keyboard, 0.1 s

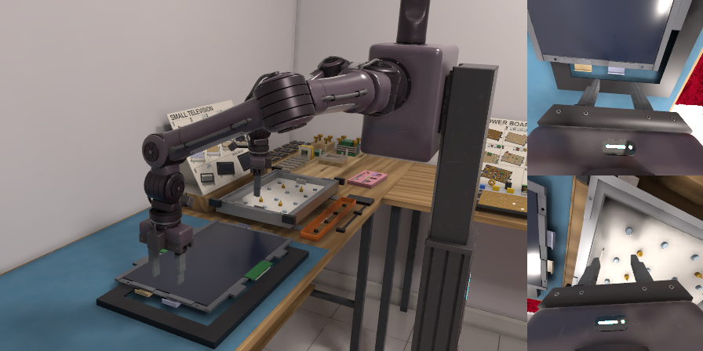R -3 538 1585, 0 100 0, 4 0 100, 56. L -194 538 984, 0 100 0, 88 0 -47, 56. Base. Camera 604, 1 29 96, 100 -3 0

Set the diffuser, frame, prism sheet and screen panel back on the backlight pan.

R> a3 f1 s9 q4
